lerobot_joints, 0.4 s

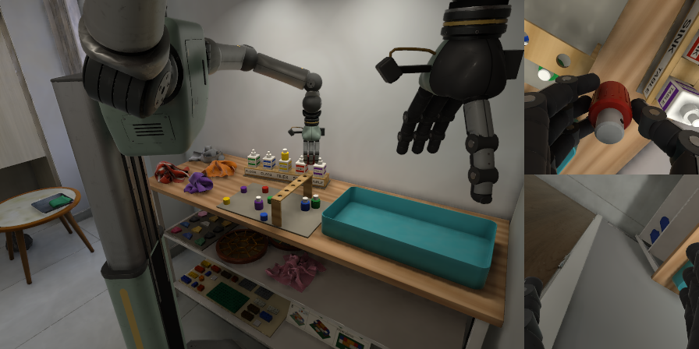R joints -26 141 25 99 -69 42 40, 516 -383 511, 0 0 -100, 0 100 0, 126, tips 0 -75 145, 23 74 147, 0 74 147, -23 74 147. L joints 82 70 -102 89 -70 -2 10, 476 490 182, 0 -1 -100, 14 99 -1, 32, tips 0 25 145, 23 -19 146, 0 -25 147, -23 -19 147. Torso joints 926. Base. Camera 289 -753 670, -2 91 -41, 100 0 -5
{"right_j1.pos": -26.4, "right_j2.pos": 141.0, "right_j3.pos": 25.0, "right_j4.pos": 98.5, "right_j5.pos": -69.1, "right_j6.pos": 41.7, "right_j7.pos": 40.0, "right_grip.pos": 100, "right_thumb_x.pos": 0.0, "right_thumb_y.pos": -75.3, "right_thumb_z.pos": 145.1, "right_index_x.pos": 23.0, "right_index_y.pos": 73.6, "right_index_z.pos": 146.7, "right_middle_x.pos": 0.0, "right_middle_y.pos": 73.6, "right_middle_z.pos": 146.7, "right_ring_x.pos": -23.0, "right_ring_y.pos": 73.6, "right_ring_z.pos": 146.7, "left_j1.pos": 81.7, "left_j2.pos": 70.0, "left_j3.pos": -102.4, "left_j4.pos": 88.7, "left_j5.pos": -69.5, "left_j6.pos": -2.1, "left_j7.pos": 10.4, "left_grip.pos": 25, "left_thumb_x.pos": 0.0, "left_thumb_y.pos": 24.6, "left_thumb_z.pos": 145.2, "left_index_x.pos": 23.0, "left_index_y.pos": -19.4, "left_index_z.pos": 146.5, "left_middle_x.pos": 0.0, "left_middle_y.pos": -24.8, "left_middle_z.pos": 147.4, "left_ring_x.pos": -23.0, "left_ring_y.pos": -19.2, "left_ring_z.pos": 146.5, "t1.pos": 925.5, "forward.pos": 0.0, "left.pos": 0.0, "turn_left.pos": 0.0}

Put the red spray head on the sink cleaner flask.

{"right_j1.pos": -26.3, "right_j2.pos": 141.1, "right_j3.pos": 25.0, "right_j4.pos": 98.4, "right_j5.pos": -69.1, "right_j6.pos": 41.7, "right_j7.pos": 39.9, "right_grip.pos": 100, "right_thumb_x.pos": 0.0, "right_thumb_y.pos": -75.3, "right_thumb_z.pos": 145.1, "right_index_x.pos": 23.0, "right_index_y.pos": 73.6, "right_index_z.pos": 146.8, "right_middle_x.pos": 0.0, "right_middle_y.pos": 73.6, "right_middle_z.pos": 146.8, "right_ring_x.pos": -23.0, "right_ring_y.pos": 73.6, "right_ring_z.pos": 146.8, "left_j1.pos": 81.1, "left_j2.pos": 73.1, "left_j3.pos": -102.3, "left_j4.pos": 78.7, "left_j5.pos": -69.4, "left_j6.pos": 1.4, "left_j7.pos": 15.6, "left_grip.pos": 13, "left_thumb_x.pos": 0.0, "left_thumb_y.pos": 15.3, "left_thumb_z.pos": 142.7, "left_index_x.pos": 23.0, "left_index_y.pos": -17.0, "left_index_z.pos": 145.5, "left_middle_x.pos": 0.0, "left_middle_y.pos": -16.1, "left_middle_z.pos": 145.0, "left_ring_x.pos": -23.0, "left_ring_y.pos": -16.7, "left_ring_z.pos": 145.5, "t1.pos": 924.8, "forward.pos": 0.0, "left.pos": 0.0, "turn_left.pos": 0.0}
